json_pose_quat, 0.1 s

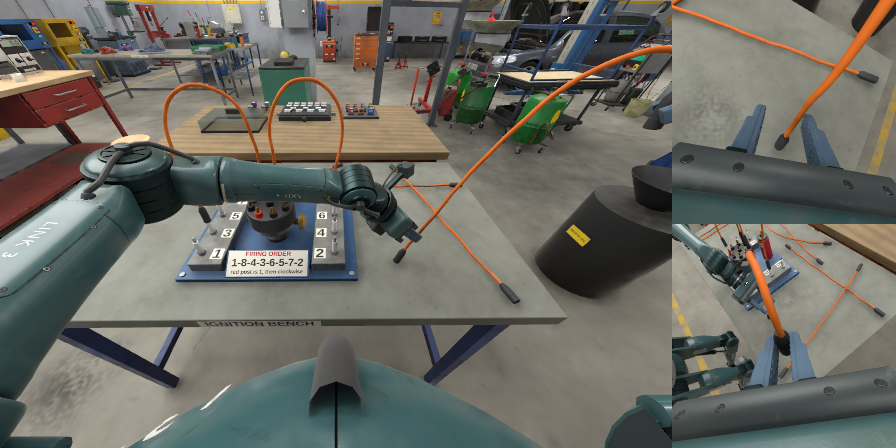R 423 -430 375, 35 66 -66, 88 -47 0, 15. L 483 -168 101, 26 -65 -72, -93 -37 0, 44. Base. Head 0 43. Camera 112 0 463, 73 0 -68, 0 -100 0
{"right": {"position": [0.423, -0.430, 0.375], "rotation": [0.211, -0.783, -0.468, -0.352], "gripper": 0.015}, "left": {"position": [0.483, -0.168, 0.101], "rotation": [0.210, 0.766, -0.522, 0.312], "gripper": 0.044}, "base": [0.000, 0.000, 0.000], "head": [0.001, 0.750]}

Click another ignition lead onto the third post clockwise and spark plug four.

{"right": {"position": [0.434, -0.467, 0.369], "rotation": [0.201, -0.792, -0.450, -0.360], "gripper": 0.000}, "left": {"position": [0.488, -0.177, 0.092], "rotation": [0.210, 0.766, -0.522, 0.313]}, "head": [-0.001, 0.750]}
